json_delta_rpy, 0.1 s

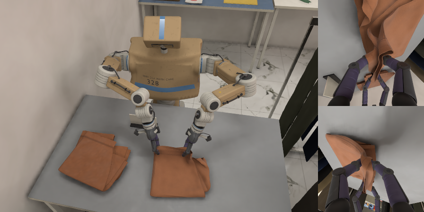R 490 3 92, 27 27 -92, -96 1 -28, 1, tips 0 -24 145, 0 -7 143. L 490 135 92, 26 -35 -90, 96 -1 28, 1, tips 0 26 145, 0 8 142. Base. Camera 1167 117 1177, -66 -10 -74, -10 99 -4

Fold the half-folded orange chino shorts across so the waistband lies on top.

{"right": {"position": {"x": -7.6, "y": -0.4, "z": -8.4}, "rotation": {"roll": -0.1, "pitch": 1.1, "yaw": -0.1}, "grip": 0.00}, "left": {"position": {"x": -7.1, "y": -0.2, "z": -8.6}, "rotation": {"roll": 0.4, "pitch": 1.3, "yaw": -0.1}, "grip": 0.00}}
